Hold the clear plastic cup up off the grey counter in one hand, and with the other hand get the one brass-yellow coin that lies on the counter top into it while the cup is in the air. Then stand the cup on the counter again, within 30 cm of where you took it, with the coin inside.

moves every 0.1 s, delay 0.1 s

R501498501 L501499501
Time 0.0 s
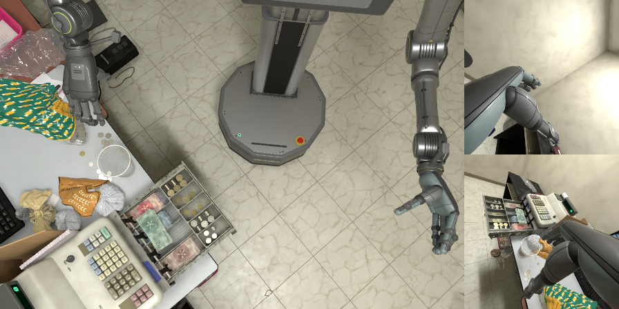C578 R401733343501600500490500400114t518487647i525624648m505625649r485625645l467623622e375622427 L616727253430492429428505570114t518513647i525376648m505376649r485375645l467377622e643743393

R501499501499501500500
R500501501498503499500
R499505501496506497500
R498510501495509495500
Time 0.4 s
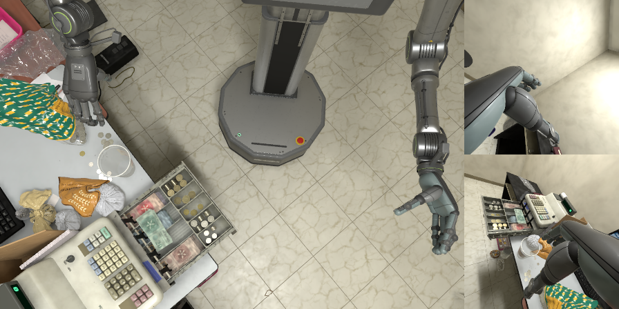C578 R401734343502600498487498401114t518487647i525624648m505625649r485625645l467623622e375626430 L616727253430492429428505570114t518513647i525376648m505376649r485375645l467377622e643743393

R498514501492512493500
R497517500490514492500
R497518500489516491500
R497519499489517490500
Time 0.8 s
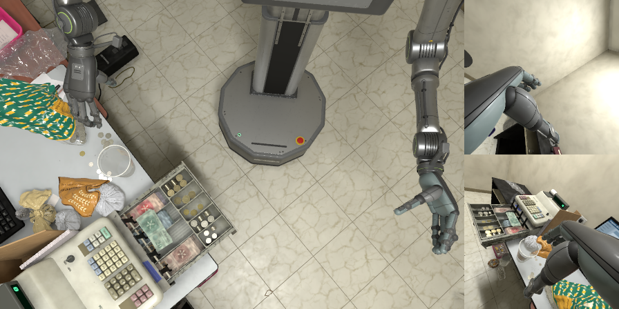C578 R400740342511598486470490405114t518487647i525624648m505625649r485625645l467623622e378646444 L616727253430492429428505570114t518513647i525376648m505376649r485375645l467377622e643743393

R497520499489517490500
R497520498489517490500
R497520499489517491500
R497520499490517491500
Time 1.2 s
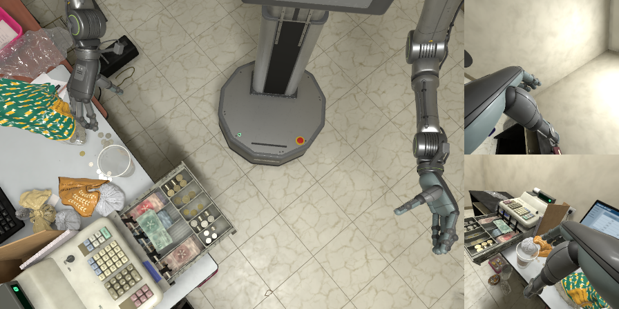C578 R399747341519594471449484416114t518487647i525624648m505625649r485625645l467623622e385667455 L616727253430492429428505570114t518513647i525376648m505376649r485375645l467377622e643743393

R497520499490517491500
R498520499489518491500
R498521499489518491500
R498521499489517491500
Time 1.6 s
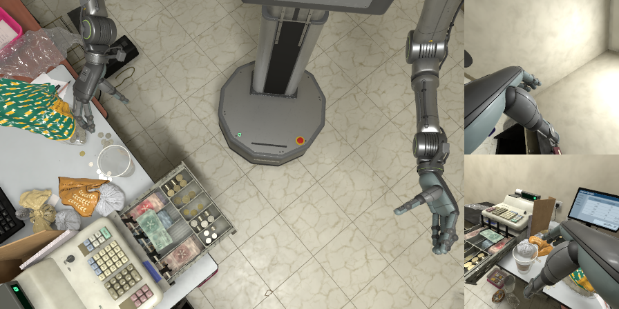C578 R398755339522586454430481431114t518487647i525624648m505625649r485625645l467623622e397685462 L616727253430492429428505570114t518513647i525376648m505376649r485375645l467377622e643743393

R498521499489517490500
R498521499489517490500
R498521499489517491500
R499520499489517491500
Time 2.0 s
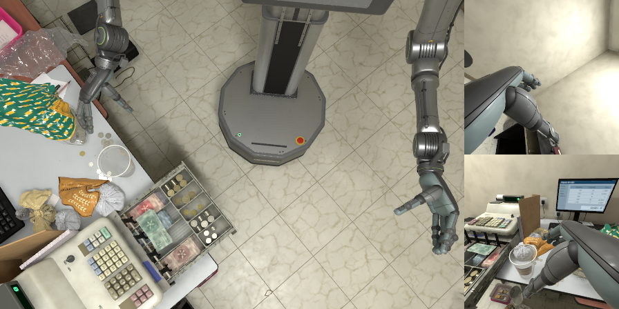C578 R396762338521576439415483450114t518487647i525624648m505625649r485625645l467623622e409700465 L616727253430492429428505570114t518513647i525376648m505376649r485375645l467377622e643743393

R499520499490517491500
R499521499490517490500
R499521498489517490500
R499521498489518491500
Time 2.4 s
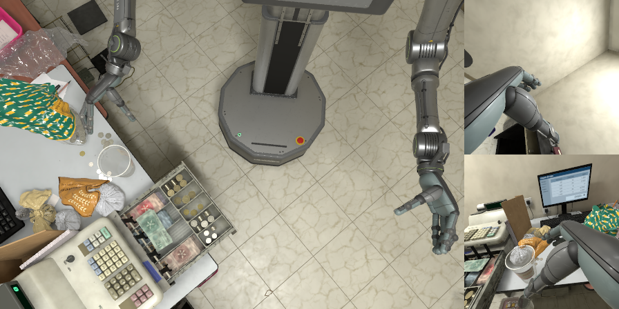C578 R396770336515565426405490471114t518487647i525624648m505625649r485625645l467623622e421713464 L616727253430492429428505570114t518513647i525376648m505376649r485375645l467377622e643743393

R499520499490517492500
R500518499491515492500
R500514499493511494500
R500510500495508495500
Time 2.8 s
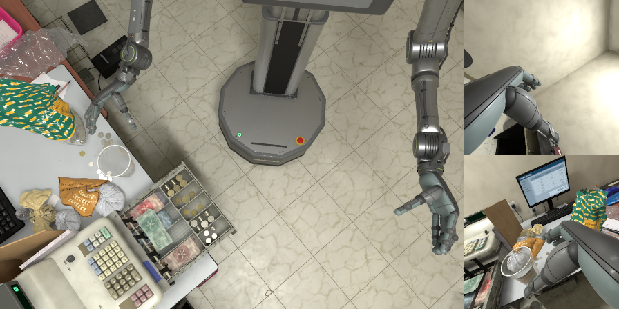C578 R395776335507555417400498491114t518487647i525624648m505625649r485625645l467623622e432722461 L616727253430492429428505570114t518513647i525376648m505376649r485375645l467377622e643743393

R500505500497505497500
hold
hold
hold
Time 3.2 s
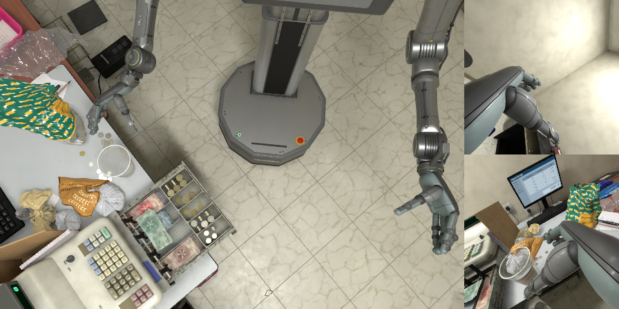C578 R395778335504553415400500495114t518487647i525624648m505625649r485625645l467623622e434724460 L616727253430492429428505570114t518513647i525376648m505376649r485375645l467377622e643743393

hold
hold
R500498501
R500498502
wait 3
R502501496
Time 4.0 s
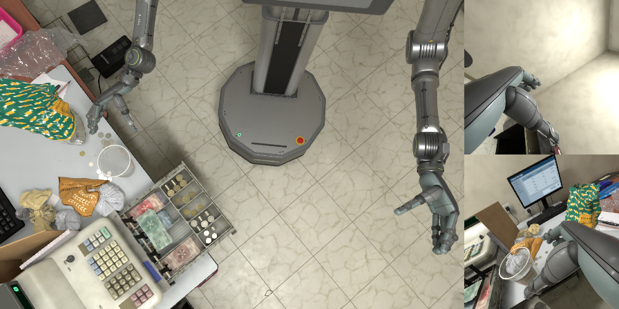C578 R394777335504553415400500495114t518487647i525624648m505625649r485625645l467623622e434723461 L616727253430492429428505570114t518513647i525376648m505376649r485375645l467377622e643743393

R502504490
R503509480
R503514473
R503517466
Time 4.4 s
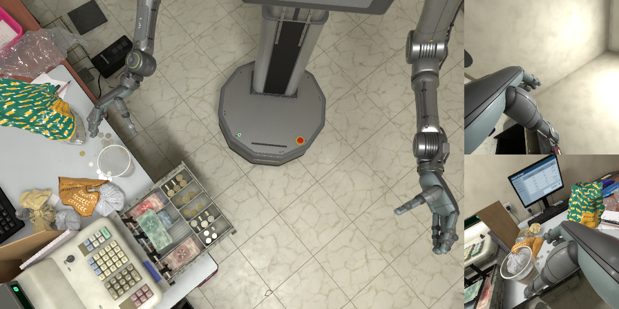C578 R395780330505553415400500495114t518487647i525624648m505625649r485625645l467623622e435728454 L616727253430492429428505570114t518513647i525376648m505376649r485375645l467377622e643743393

R503519463
R503519464
R502519467501501501500t500502501i500498501m500498500r500498500l500499501
R502517472t500505501i500495501m500495500r500495500l500497502
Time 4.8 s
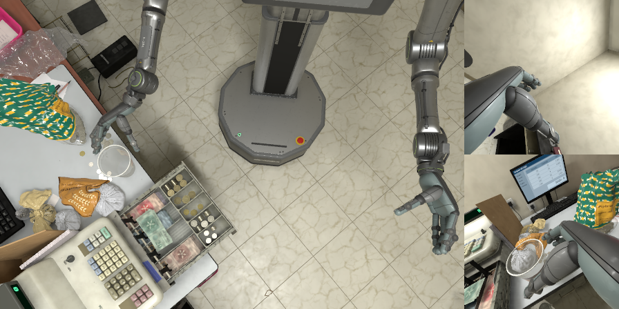C578 R396787317505553415400500495114t518487647i525624648m505625649r485625645l467623622e439735441 L616727253430492429428504570114t518513647i525376648m505376649r485375645l467377622e643743393

R502514477m500495500r500495500
R501510484500500500500t500506500i500495500m500495500r500495500l500497501
R501506489t500503500i500498500m500499500r500495500l500496502
Rt500505501i500499500m500499500r500497500l500498501
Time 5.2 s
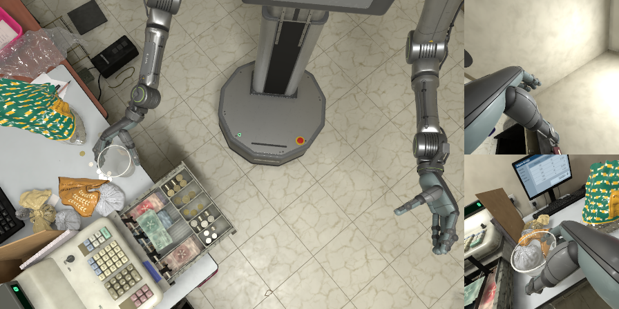C578 R397792308504553415400500495105t518495648i525617649m505619649r485619645l467617626e440738433 L616727253430492429428504570114t518513647i525376648m505376649r485375645l467377622e643743393

Rt500501500m500499500r500499500
R500500501t500502500m500499500
Rt500505500i500497500m500499500r500496500l500499500
Rt500501500i500498500m500497500r500497500l500497501
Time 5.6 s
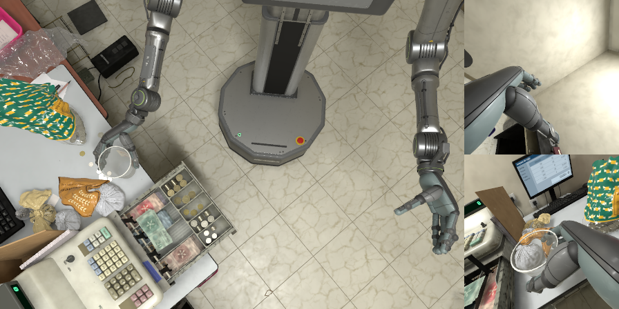C578 R397793307504553415400500495101t518498648i525616650m505618649r485616645l467614627e440738432 L616727253430492429428505570114t518513647i525376648m505376649r485375645l467377622e643743393

Rt500503500i500496500m500495500r500495500l500495502
Rt500503500i500496500m500495500r500495500l499495502
Rm500495500r500495500l499494501
Rt500503500i500497500m500495500r500495500l500496500
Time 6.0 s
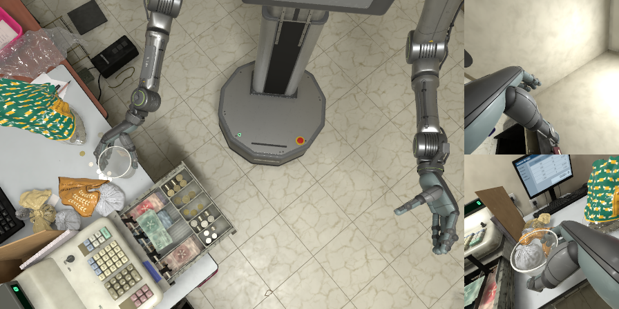C578 R397793307504553415400500495092t518502648i525611650m505612649r485609645l467605630e440738432 L616727253430492429428505570114t518513647i525376648m505376649r485375645l467377622e643743393

Rt500503500i500497500m500495500r500495500
Rt500498500i500501500m500495500r500495500
Rm500495500r500495500
Rm500499500r500495500l499504498
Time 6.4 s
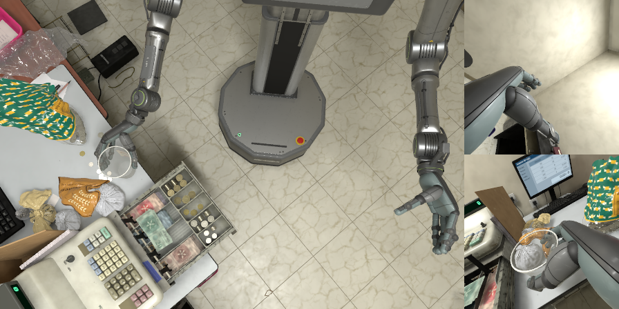C578 R397793307504553415400500495090t518501648i525611650m505606649r485603645l469599632e440738432 L616727253430492429428505570114t518513647i525376648m505376649r485375645l467377622e643743393

Rt500505500i500498500r500501500l499508498
Rt500509500i500496500m500499500
R501498501t500509500i500496500m500499500
R501495501t500507500i500496500m500496500l499501500
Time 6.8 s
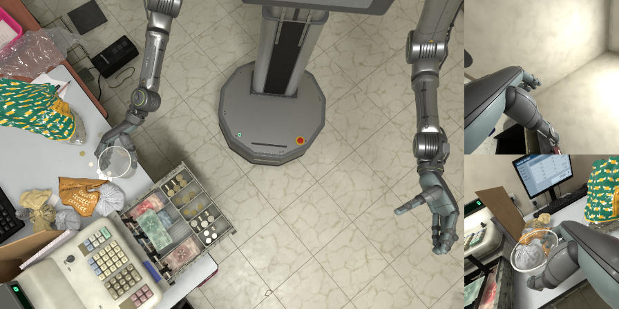C578 R397793307504553415400500495086t518505648i525609649m505607649r485604645l468606630e440738432 L616727253430492429428505570114t518513647i525376648m505376649r485375645l467377622e643743393

R501491501500499500500t500507500i500496500m500495499r500498500l500498500
R502481500500497500500i500496500
R503471499500494500500t500507500i500496500m500495500
R507458497500490500500t500508500
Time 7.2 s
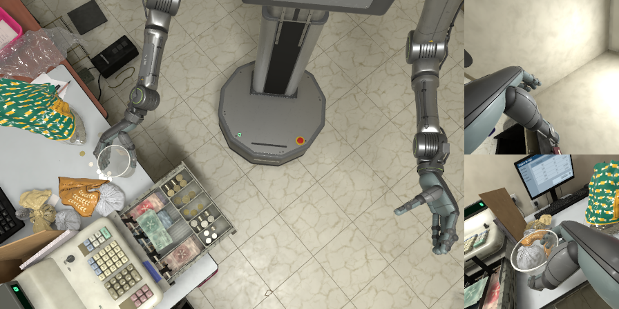C578 R397787307507553416400500492083t518505648i525607649m505605649r485602645l468604630e438736434 L616727253430492429428505570114t518513647i525376648m505376649r485375645l467377622e643743393

R509451495500487500500 Lt500499501i500502501m500502500r500502500l500501501
R513454494500486500500 L499501501500501500500t500495501i500505501m500505500r500505500l500503502
R515463494500487500500 L497502500500502499500t500496501i500505501m500505500r500505500
R517469493499488500500 L495501499500503499500t500495500i500505500m500505500r500505500l500503501
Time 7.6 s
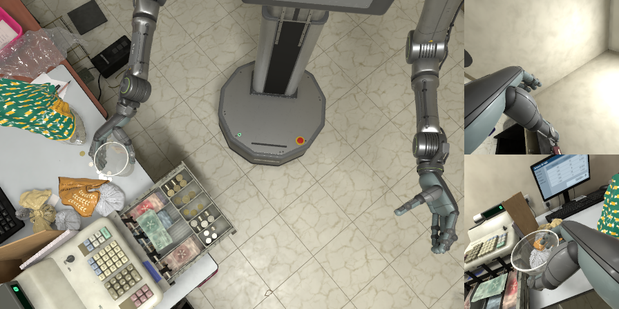C578 R402771305519554418403500477083t518505648i525607649m505605649r485602645l468604630e429731439 L615728253430492429429505570110t518509648i525381650m505380649r485379645l467380624e643743393

R517476492499490500500 L494501499500503498500t500497501i499500500m500501500r500504500l500503501
R517483493500492500500 L494502499501504498500t500493501i500502500m500501500
R516489493500493500500 L493502500501504498500t499500500i500499500
R515492494500494500500 L493501500500505498500t500497500i500502500m500501500
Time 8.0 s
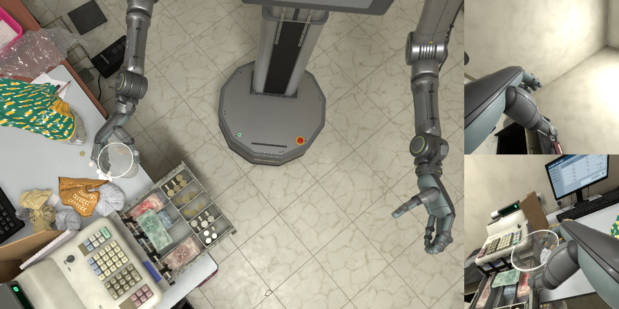C578 R408765302528554420406500467083t518506648i525607649m505605649r485602645l468604630e426729439 L612729253426495432432505573102t518503649i525383650m505382649r485383645l468387627e643743391

R516492494499494500500 L492502500500505498500t500495500i500503500m500503500
R516492494500495500500 L492502499500505497500t500494501
R520492491500493500500 L489503499501506497500t500504499i500499499m500501500
R531491486500491500500 L482505497501510495500t500506499
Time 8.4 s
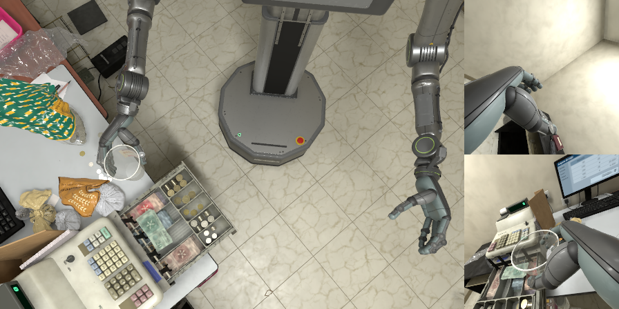C578 R414762300534553422408500460083t518506648i525607649m505605649r485602645l468604630e427730437 L609730252422497437437507577097t518500649i525386649m505384649r485383645l468387627e643743390

R542491481500488500500 L475508496501513493500i500498500
R551491477500486500500 L469509494501517492500
R555490475500484500500 L466511494502518491500
R558489474500484500500 L464511493502519491500
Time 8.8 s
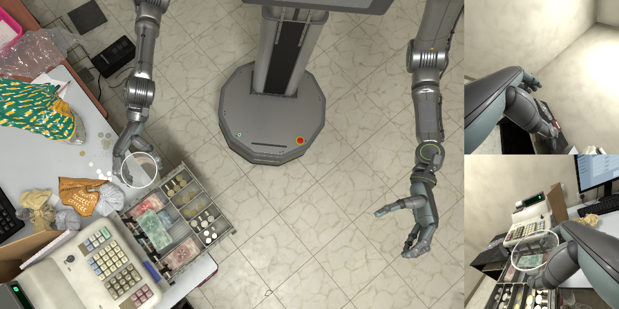C578 R432759292545553429416499446083t518506648i525607649m505605649r485602645l468604630e434735431 L598734250412505453453510588103t518505648i525384649m505384649r485383645l468387627e642742383

R559489473500483500500 L463512493503519490500
R559489473500483499500 L463512493503520490500
R559489473500483499500 L462511493503520490500
R559489473500483500500 L462511493502519490500
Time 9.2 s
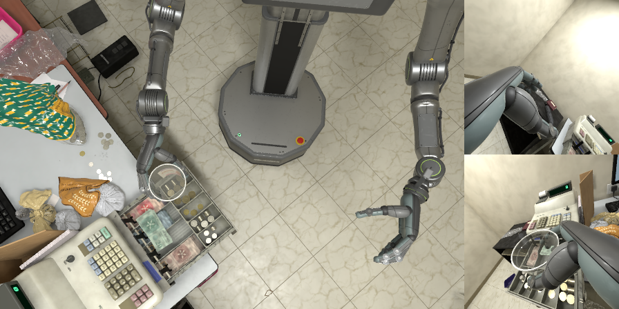C578 R454756283559553439428500430083t518506648i525607649m505605649r485602645l468604630e444741419 L584739248405517475477511597103t518505648i525384649m505384649r485383645l468387627e639741371

R559489473500483500500 L461511493502519490500
R559489473500483500500 L461512493502519489500
R559489473500483499500 L461512492503519489500
R560489473500483500500 L461512492503519489500
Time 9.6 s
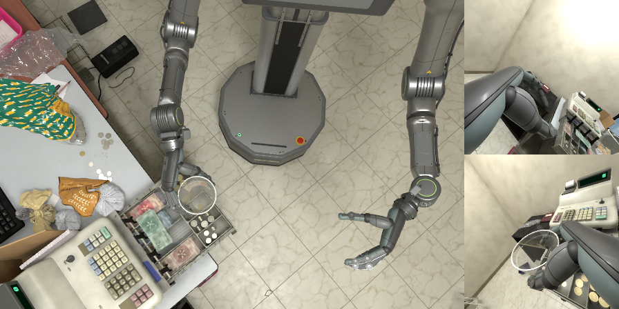C578 R476752273570553452444499417083t518506648i525607649m505605649r485602645l468604630e456745405 L569744246404529499502510599103t518505648i525384649m505384649r485383645l468387627e633738357

R560489473500483500500 L460512493503519490500
R560489473501484500500 L460512493502519490500
R559490473501484500500 L460512493502519490500
R554490475500485500500 L463510493502518490500
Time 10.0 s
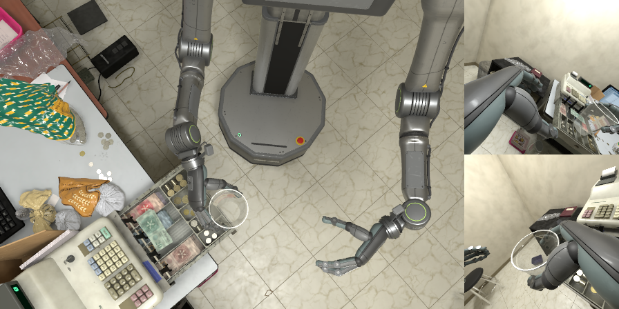C578 R498749264578553467462500408083t518506648i525607649m505605649r485602645l468604630e468745389 L555749244411539522526506596103t518505648i525384649m505384649r485383645l468387627e624732341

R547492478500487500500 L468509494502515491500
R536493484500490500500 L475506497501511493500
R525495489500493500500 L483503499501508495500
R514497495 L491500501
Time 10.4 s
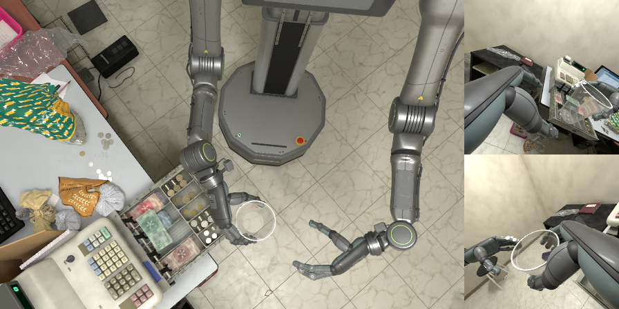C578 R513747258582553479475499403083t518506648i525607649m505605649r485602645l468604630e475743378 L546753243419546537542500591103t518505648i525384649m505384649r485383645l468387627e616726329

hold
hold
hold
R500499501
hold
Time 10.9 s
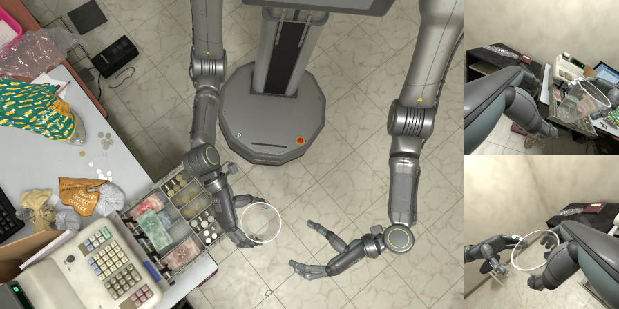C578 R514746257582553479476499403083t518506648i525607649m505605649r485602645l468604630e476743376 L545753243420547538543500590103t518505648i525384649m505384649r485383645l468387627e615725328

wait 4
L496500504
L491501506
L482504510
L476507514499500500500
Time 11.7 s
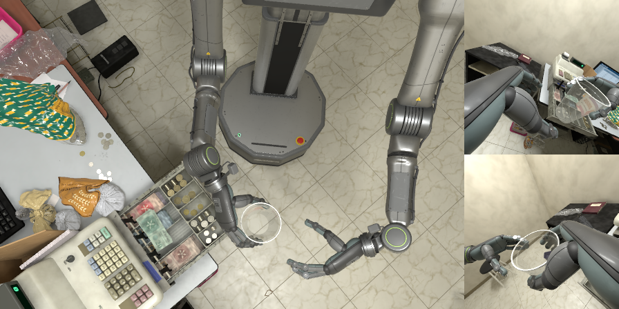C578 R514746257582553479476499403083t518506648i525607649m505605649r485602645l468604630e476743376 L542754244420546538543500590103t518505648i525384649m505384649r485383645l468387627e613726330

L469509517
L466510519
L466509519
L469508518500501499500
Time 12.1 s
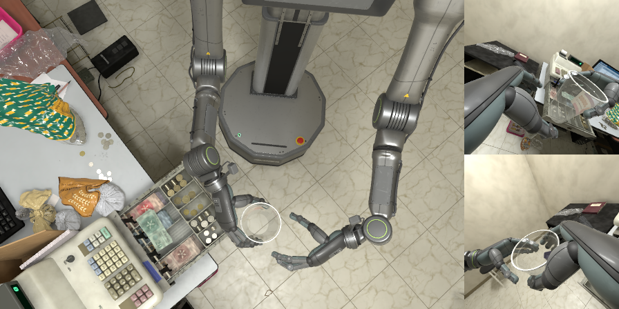C578 R514746257582553479476499403083t518506648i525607649m505605649r485602645l468604630e476743376 L530758250420547538543500590103t518505648i525384649m505384649r485383645l468387627e605729335

L471505516
L474503515t500499500i500501500m500502500r500502500l500503501
L477502513t500496500i500504500m500505500r500505500
L481501511t500496500m500505500r500505500
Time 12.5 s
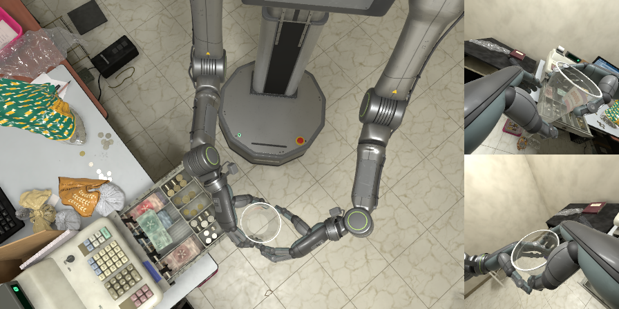C578 R514746257582553479476499403083t518506648i525607649m505605649r485602645l468604630e476743376 L520759255421547539544500590099t518503648i525386650m505386649r485385645l468392629e598731339

L485501509t500496500i500504500m500505500r500505500
L490501506t500496500i500504500m500504500r500505500
Lt500496500m500503500
L499499502t499500500i500499500m500501500
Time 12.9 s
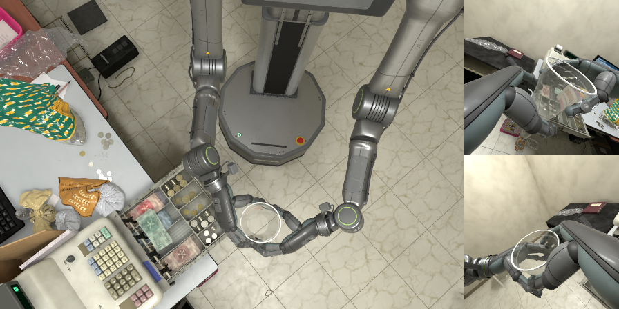C578 R514746257582553479476499403083t518506648i525607649m505605649r485602645l468604630e476743376 L516760257421547539544500590088t518498648i525391649m505392649r485392645l469394630e595731340

Lt500496500i500501500m500502500
Lt500500499i501500500r500502500l499500500
Lt500497500i500503500m500505500r500505500l499503500
Lt500496500i500504500m500505500r500505500l499503500
Lt500494500m500505500r500505500l499500499
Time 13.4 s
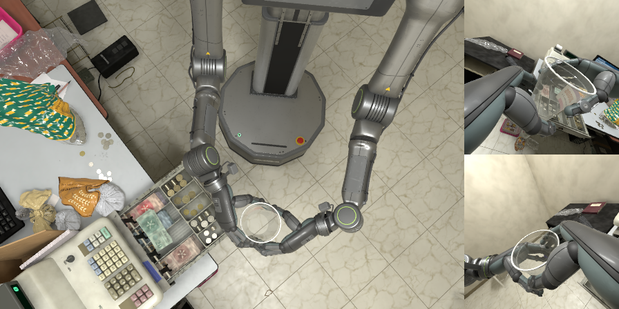C578 R514746257582553479476499403083t518506648i525607649m505605649r485602645l468604630e476743376 L516760257421547539544500590082t518494648i525393649m505397649r485396645l469400632e595732341

Li500504500m500505500r500505500l499497498
Lt500496500i500504500m500505500r500505500l499496498
Lt500495500i500504500m500505500r500505500l499493498
Lt500495500i500504500m500499500r500505500l499491498
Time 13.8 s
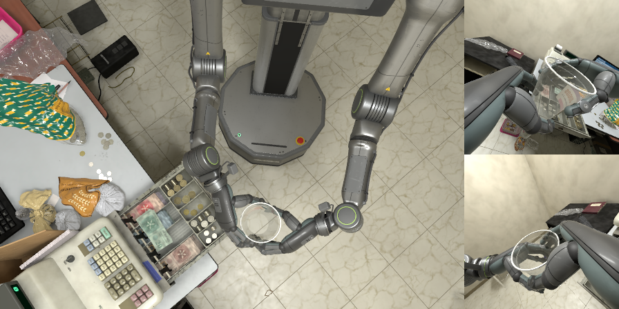C578 R514746257582553479476500403082t519505648i525607649m505605649r485602645l468604630e476743376 L516760257421547539544500590071t518488648i525398649m505401649r485402645l469401632e595732340

Lt500495500i500504500r500505500
Lt500499500i500500499m500501500r500501500
Lt500495500i500502500m500504500r500499500l500499500
Lt501493500i500504500l500501500
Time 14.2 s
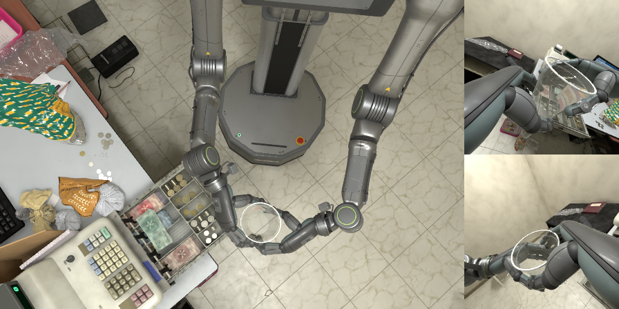C578 R514746257582553479476499403082t519506648i525606649m505605649r485602645l468604630e476743376 L516760257421547539544500590069t518486648i525398649m505401649r485406645l467393630e595732340

Rt500504500i500499500m500498499 Ll500501500
Rt500499500i500499500m500499500 Lt501492499i500505500m500504499r500501500l500499500
Ri500501500m500501500r500501500l500501500
Rt500499500
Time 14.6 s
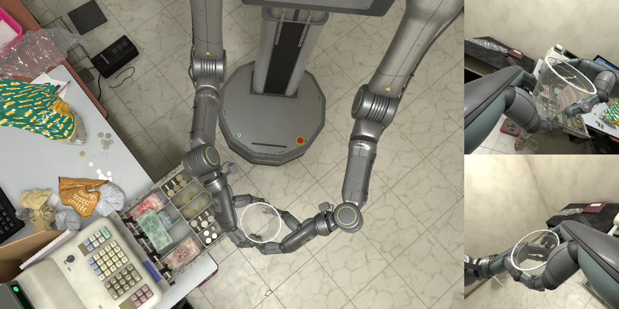C578 R514746257582553479476499403084t519504648i525607649m505605649r485602645l468605630e476743376 L516760257421547539544500590067t518485648i525399649m505401649r485406645l468395630e595732340

Rt500499500i500502500m500502500r500502500l500502500
Ri500502500r500502500
Rt500495500i500505500m500505500r500506500l500504499
Rt500494500i500506500m500507500r500511500l500508497
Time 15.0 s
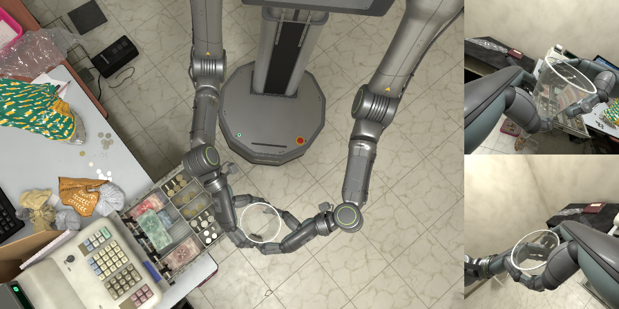C578 R514746257582553479476499403089t519502648i525610649m505608649r485605645l467607630e476743376 L516760257421547539544500590067t518486648i525399649m505401649r485406645l468394630e595732341

Rt499495500i500504500r500509500
Ri500501500
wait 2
R498499502t500498500i500503500m500503500r500503500l500503499
R495499503t500494500i500506500m500507500r500507500l500505497
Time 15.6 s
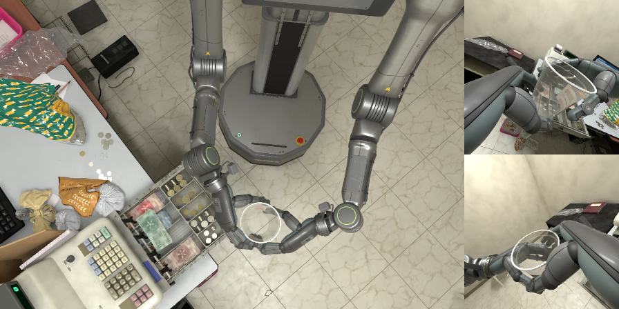C578 R514746257582553479476499403099t518497648i525614649m505614649r485614645l467615627e476743376 L516760257421547539544500590067t518486648i525399649m505401649r485406645l468394630e595732341

R488499504t500491499i500509499m500509500r500509500l499508496
R480499506t500493499i500507499m500508500r500508500
R471498509500501500500i500503500l499506497
R463497511501502500500i500501500
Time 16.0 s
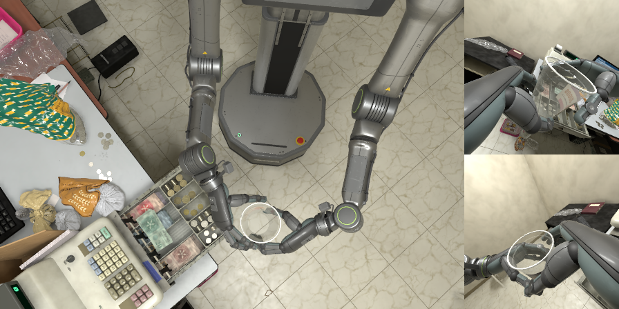C578 R509746258582553479476499403114t518488647i525624648m505624649r485625645l466622623e470743378 L516760257421547539544500590067t518486648i525399649m505401649r485406645l468394630e595732341

R456495514501505501500
R451493515501508502500 Lt499492500
R451492516501511502500
R454492515501511502500
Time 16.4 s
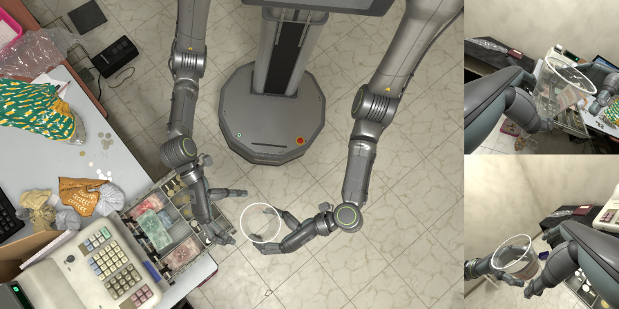C578 R492745262580555474469500405114t518487647i525624648m505625649r485625645l466623622e456742385 L516760257421547539544500590067t518486648i525399649m505401649r485406645l468394630e595732341

R463492513501510502500
R473494509501508502500
R485495505
R493498503500502501500
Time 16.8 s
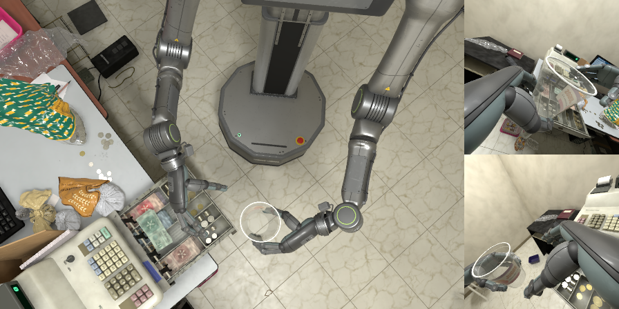C578 R479743266575557466458501409114t518487647i525624648m505625649r485625645l466623622e447741390 L516760257421547539544500590067t517486648i525399649m505401649r485406645l468394630e595731340

hold
hold
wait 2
Lt501492500
R502499501
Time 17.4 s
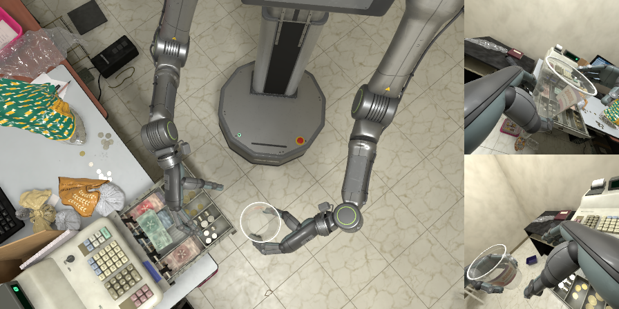C578 R478743266574557465457500410114t518487647i525624648m505625649r485625645l466623622e447741390 L516760257421547539544500590068t518486648i525399649m505401649r485406645l468394630e595731340

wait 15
Rm500499500
Ri498500500m500486501r500492501l500499501
Ri496500500m501449484r500461497l502479507
Ri494500499m502433456r502428468l506443500
